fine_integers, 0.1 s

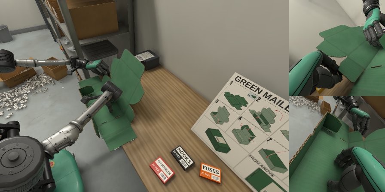R 547 -67 817, -1 0 -100, 18 98 0, 46, tips 16 16 124, 21 79 125, 4 76 125, -13 77 122, -28 79 109. L 634 144 838, 49 -58 -65, -42 50 -76, 0, tips 15 -41 125, 24 -51 125, 6 -51 125, -10 -40 66, -21 -39 59. Base. Camera 418 -568 1394, 40 58 -72, 83 -56 1
54716,-6709,81724,-2906,-31222,6,4631,1597,1634,12432,2088,7938,12516,370,7592,12509,-1266,7684,12164,-2783,7910,10916,63425,14402,83770,-8960,24636,-11299,0,1514,-4111,12458,2359,-5072,12539,623,-5064,12534,-985,-4009,6599,-2110,-3946,5928,0,0,0

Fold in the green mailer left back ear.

54543,-7238,80203,-2925,-31112,363,3042,1510,1993,12406,2056,7250,12476,358,7519,12645,-1278,7623,12147,-2743,7906,10927,61212,13761,84571,-9152,25201,-10423,0,1665,-5432,11953,2162,-4385,12273,582,-4448,12230,-986,-4009,6352,-2062,-3946,5621,-7,0,-2
